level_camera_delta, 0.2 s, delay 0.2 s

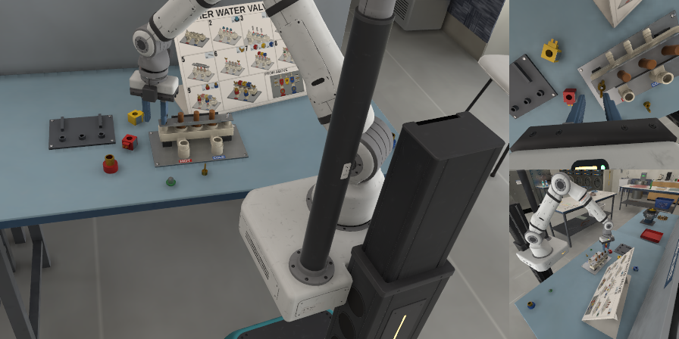R -188 800 1111, 0 100 0, 99 0 -17, 32. Base. Camera 893, 6 65 76, 100 -9 0

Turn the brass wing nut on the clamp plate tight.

R484500530500500500499 B500500500
